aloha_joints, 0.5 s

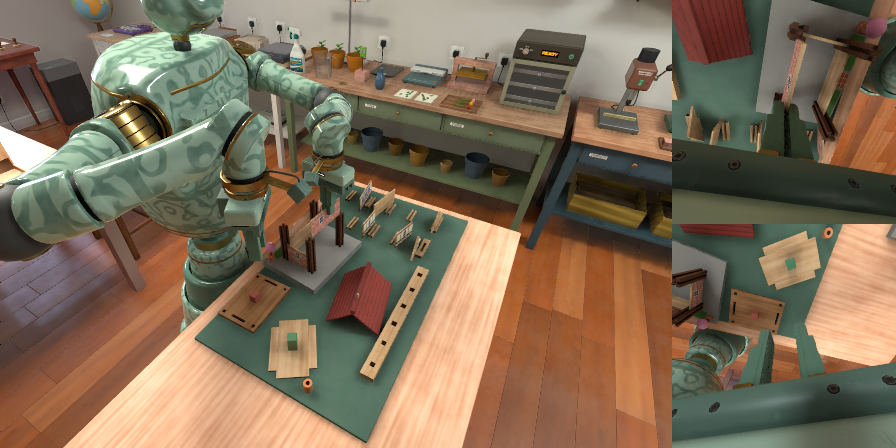R joints 122 76 -99 120 148 -126 75, 374 -360 277, -1 0 -100, 24 -97 0, 24. L joints 82 -9 -72 78 122 -135 21, 426 -103 182, 0 1 -100, -93 36 1, 3. Torso joints 354. Base. Camera 619 -767 710, -19 74 -64, 97 26 1
[1.436, -0.150, -1.253, 1.353, 2.135, -2.363, 0.369, 0.03, 2.127, 1.324, -1.727, 2.086, 2.591, -2.203, 1.310, 0.22, 0.354, 0.000, 0.000, 0.000]

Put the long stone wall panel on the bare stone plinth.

[1.418, -0.153, -1.257, 1.348, 2.110, -2.355, 0.357, 0.00, 2.127, 1.324, -1.727, 2.086, 2.591, -2.203, 1.310, 0.22, 0.354, 0.000, 0.000, 0.000]
